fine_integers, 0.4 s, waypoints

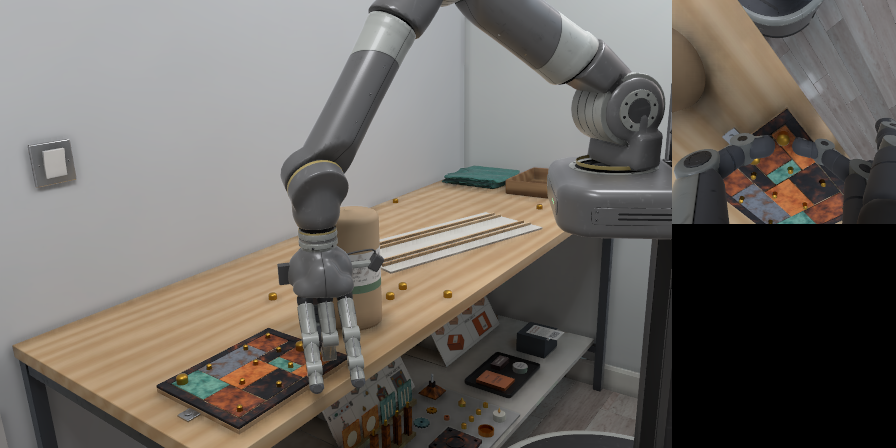R 527 310 29, 0 0 -100, -39 92 0, 20, tips 0 -23 157, 30 118 162, 0 20 160, -30 120 161. Base. Camera 268 1203 510, 24 -93 -28, -97 -23 -5
52714,30999,2912,-6328,30756,-57,2019,0,-2318,15748,3034,11810,16233,0,2031,15977,-3034,11982,16140,0,0,0

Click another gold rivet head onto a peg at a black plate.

55305,28852,8216,-6224,30809,-67,1842,0,-2247,15674,3034,12324,15779,0,1939,15987,-3034,12510,15627,1,0,-13
